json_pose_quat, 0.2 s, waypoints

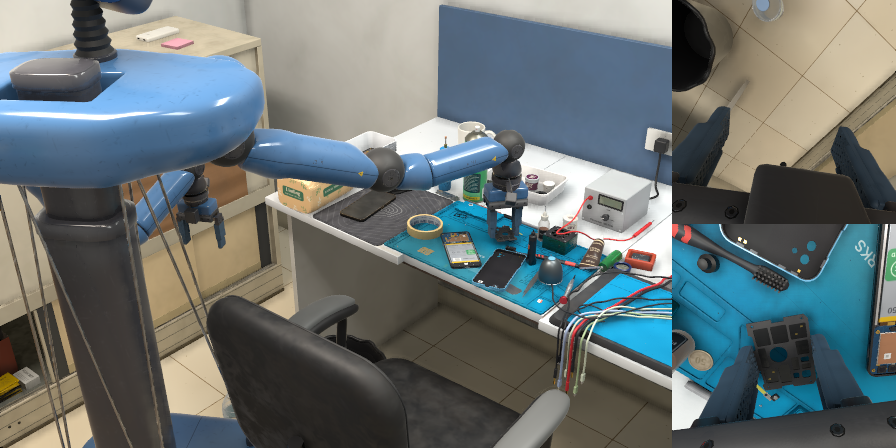R 437 -766 777, 0 0 -100, -31 95 0, 49. L 458 20 684, 2 -3 -100, 13 99 -3, 94. Base. Camera -1325 -737 1774, 85 19 -49, 19 -98 -4
{"right": {"position": [0.437, -0.766, 0.777], "rotation": [0.001, 0.158, -0.987, 0.002], "gripper": 0.049}, "left": {"position": [0.458, 0.020, 0.684], "rotation": [0.013, 0.064, 0.998, -0.015], "gripper": 0.094}, "base": [0.000, 0.000, 0.000]}

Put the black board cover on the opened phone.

{"right": {"position": [0.436, -0.766, 0.790], "rotation": [0.001, 0.158, -0.987, 0.001], "gripper": 0.047}, "left": {"position": [0.457, 0.020, 0.684]}}
